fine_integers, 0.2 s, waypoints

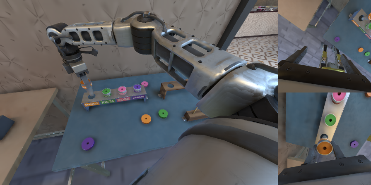R 557 -47 181, 0 0 -100, -99 -11 0, 45. L 357 188 351, 0 0 -100, 0 -100 0, 110. Base. Head -35 46. Camera 106 -47 493, 57 -40 -72, -57 -82 0
55725,-4688,18144,-23345,21005,-4,4540,35682,18772,35144,31415,14,-4,11000,0,0,0,-6125,8006

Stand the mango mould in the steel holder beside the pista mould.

55964,-4199,14956,-23346,21009,-28,3537,35722,18778,35133,31412,13,-7,11000,-8,1,1,-6116,8004
